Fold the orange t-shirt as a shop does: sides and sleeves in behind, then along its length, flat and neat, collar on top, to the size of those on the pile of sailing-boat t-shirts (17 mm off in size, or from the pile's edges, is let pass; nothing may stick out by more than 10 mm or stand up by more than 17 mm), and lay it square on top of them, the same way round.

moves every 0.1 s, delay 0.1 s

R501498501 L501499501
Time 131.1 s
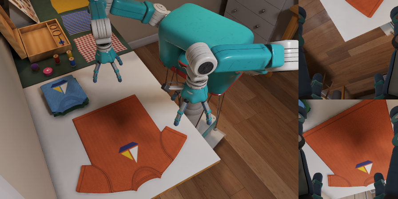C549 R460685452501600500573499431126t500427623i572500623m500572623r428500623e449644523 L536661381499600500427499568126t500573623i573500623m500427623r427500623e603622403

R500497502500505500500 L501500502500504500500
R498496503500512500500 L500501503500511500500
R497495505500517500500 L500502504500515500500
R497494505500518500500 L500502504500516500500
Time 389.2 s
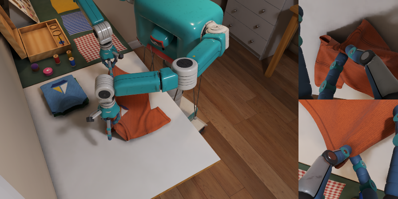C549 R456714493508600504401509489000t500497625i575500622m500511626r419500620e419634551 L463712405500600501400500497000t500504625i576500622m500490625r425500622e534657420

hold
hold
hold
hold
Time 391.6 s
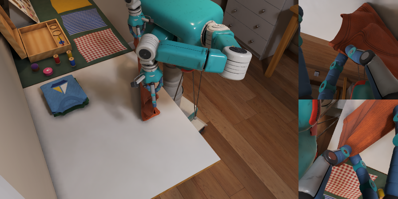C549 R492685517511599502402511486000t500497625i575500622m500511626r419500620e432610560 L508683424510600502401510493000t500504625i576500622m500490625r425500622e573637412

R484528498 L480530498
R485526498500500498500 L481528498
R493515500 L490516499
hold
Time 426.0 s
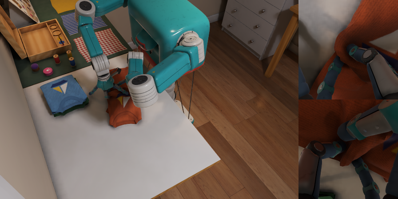C549 R453739467507600501495502400012t500487623i594500610m500512623r408500612e426662532 L482738471491600499489498401006t500506625i596500608m500487625r404500608e497662404

Rt500505500m500494500 Lt500487493i495500504m500516491r505500504
Rt500505500m500494499 Lt500488494i495500504m500515492r505500504
Rt500500499m500492500 Li495500504r505500504
Rt500503499m500493499 Li495500504r505500504
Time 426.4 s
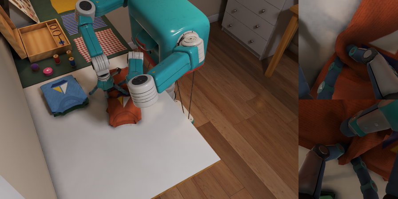C549 R453738467507600501495502400005t500491624i594500610m500509625r408500612e426662532 L482738471491600499489498401004t500505624i592500612m500488624r408500612e497662404

Rt500507497i501500499m500489494r497500498 Li494500504r506500504
Rt500512494i498500502m500485490r501500500 Li494500504r506500504
Rt500512494i495500504r504500503 Li494500504r506500504
Ri494500505r505500504 Li494500503r506500503
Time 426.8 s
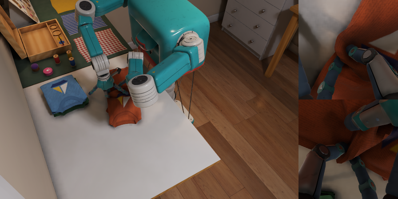C549 R453738467507600501495501400004t500490624i594500610m500507625r407500611e426662532 L482738471491600499489498401004t500505624i587500616m500488624r413500616e497662404

Rt500511495i494500505r505500504 Li494500503r506500503
Ri495500504r506500504 Li494500503r506500503
Li495500503r505500502
Rr505500503 Li496500502r504500502
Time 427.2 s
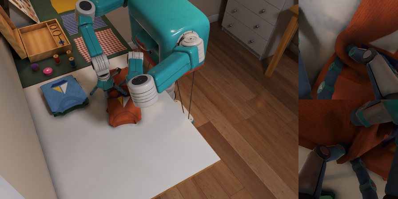C549 R453738467507600501495502400003t500492624i588500615m500508625r412500615e426662532 L482738471491600499489498401004t500505624i580500620m500488624r420500619e497662404

Ri498500501r505500503
Rr505500503
hold
Rr503500501
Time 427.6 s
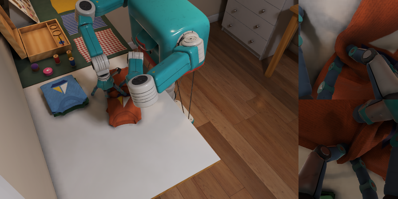C549 R453738467507600501495502400003t500492624i583500619m500508625r419500619e426662532 L482738471491600499489498401004t500505624i575500622m500488624r424500621e497662404

hold
Rr502500501
Rr503500501
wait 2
R499495500 L501495500
R498488500e500492500 L501488500
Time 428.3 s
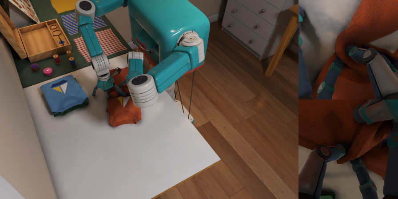C549 R453738467507600501495502400003t500492624i581500620m500508625r425500622e426662532 L482738471491600499489498401004t500505624i575500622m500488624r424500622e497662404

R499484500e500488501 L501484501
R499483501 L502484501
R499483500 L501484500
R499484500 L501485500
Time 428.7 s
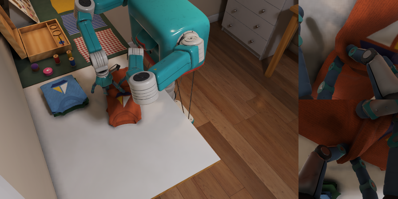C549 R452732467507600501495502400003t500492624i581500620m500508625r425500622e426658532 L483732471491600499489498401004t500505624i575500622m500488624r425500622e497658404

R500490500 L501490501
hold
hold
hold
hold
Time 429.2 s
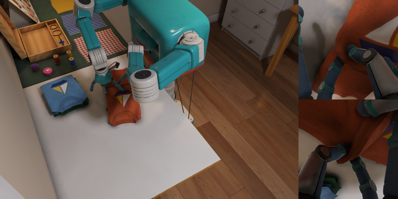C549 R451729467507600501495502400003t500492624i581500620m500508625r425500622e425656533 L483729471491600499489498401004t500505624i575500622m500488624r425500622e498655404

hold
L501498500
hold
R501498501
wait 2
R500494500499500500500 L500494500500501500500
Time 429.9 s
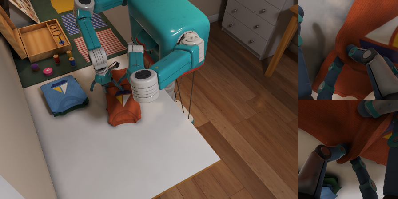C549 R452729467507600501495502400003t500492624i581500620m500508625r425500622e425656533 L483729471491600499489498401004t500505624i575500622m500488624r425500622e498655404

R500489500498501500500 L500489501e502501499
R500486500497501500500 L500487504501502501500e505535492
R500486500498501501500 L501487501502501500500e510570491
R501486500498501501500 L501487497e511570494
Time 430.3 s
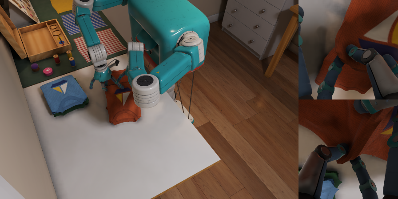C549 R451725467507600498494499400003t500492624i581500620m500508625r425500622e424654534 L483725472491600500486499401004t500505624i575500622m500488624r425500622e499660402

R501487500498501500500 L501487497e506549501
R500487501498501500500 L500486500501500501500e502530505
R500483500497501500500 L500482500501501501500e500517504
R500469499495502500500 L501470499502502501500e499487497
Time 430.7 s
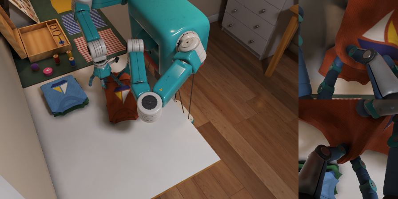C549 R451720467506600495493496400003t500492624i581500620m500508625r425500622e424650536 L482719471491600502486501401004t500505624i575500622m500488624r425500622e503683402

R499457499492502501500 L500458499503503501500e502454489
R497453497491502502500 L498453498504503501500e507450487
R496454493490501503500 L496454496505502500500e511459490
R496455491490501503500 L496455494506501500500e516463490
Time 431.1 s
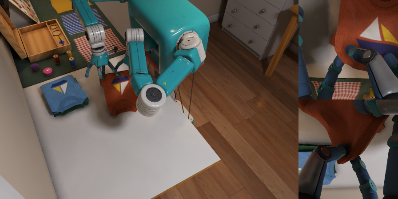C549 R450702465504599484490484402003t500492624i581500620m500508625r425500622e422641541 L482702470490599508482506402004t500505624i575500622m500488624r425500622e504670399

R494459489490501503500 L493459492506501500500e516471492
R486469483490500503500 L485470487505501501500
R478480476491499503500 L477480481504500502500
R475485472491499503500 L473485477504499502500
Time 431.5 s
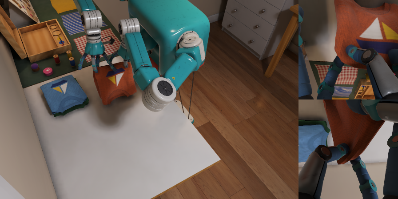C549 R445687458499595469491469405003t500493624i581500620m500509625r425500622e423634544 L476687466489598516481514403004t500504624i575500622m500488624r425500622e510658396

R474487472490498503500e502504494 L471487477504499502500
R469491472490498503500e501508494 L467491478503499502500
R463495472490497502500e499515493 L462495477502498501500
R461498471490496501500e500519490 L459498477502498501500
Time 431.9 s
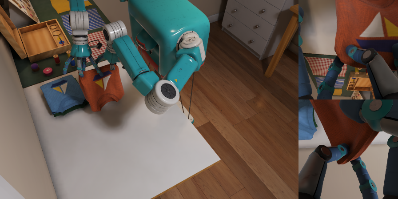C549 R432683445497590456495456411003t500493624i581500620m500509625r425500622e424636542 L462682456486597521482519403004t500504624i575500622m500487624r425500622e513659394

R461498473490497502500 L460499478503499502500
R465500477491497502500 L463501482502499502500
R467502481493496502500 L465503486502499502500
R467504483494496502500 L465504488502499502500
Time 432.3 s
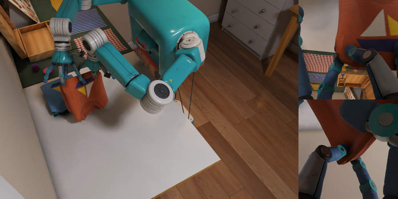C549 R415683434498583444500444417003t500493623i581500620m500509625r425500622e424645537 L445683447485596524484522404004t500504624i575500622m500487624r425500622e508661396

R468505487494496502500 L467505491501499502500
R473505497495497502500 L472505500501498502500
R475504511497498500500 L475504514502498501500
R475502529500499498500 L476503530
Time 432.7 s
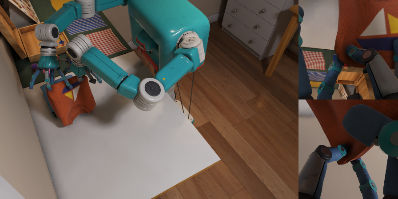C549 R402686431499579438506438421002t500493623i581500620m500509625r425500622e427652531 L431686444482595527485524404004t500504624i575500622m500487624r425500622e501663401

R475504540502500497500e470500537 L476503539
R479508537502501497500 L480507537
R485512529501500497500 L486512529500499500500
R488515524502500497500 L488515524501498500500
